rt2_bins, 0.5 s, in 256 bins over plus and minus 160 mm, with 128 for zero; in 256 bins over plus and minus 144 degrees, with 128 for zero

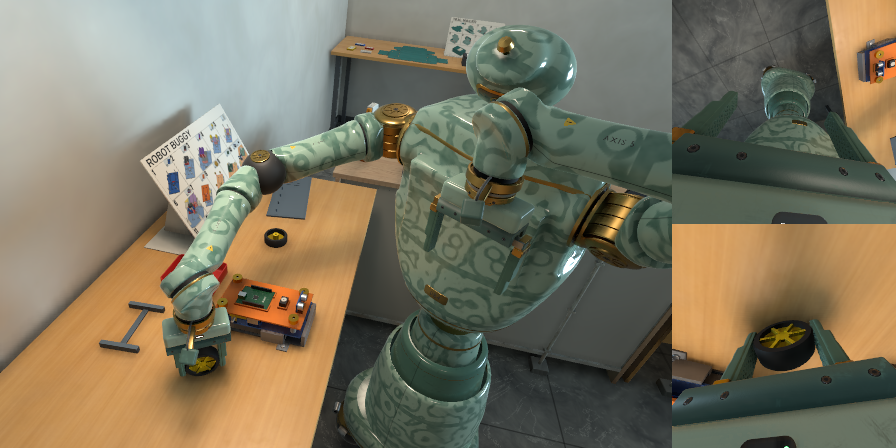R 611 -217 26, 0 -1 -100, 92 -38 0, 63. L 334 102 349, 0 0 -100, 0 -100 0, 110. Base. Camera 817 278 728, -61 -55 -57, -71 70 9

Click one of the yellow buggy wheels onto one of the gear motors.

0 124 127 137 128 128 125 131 128 128 128 128 128 128 0 128 128 128
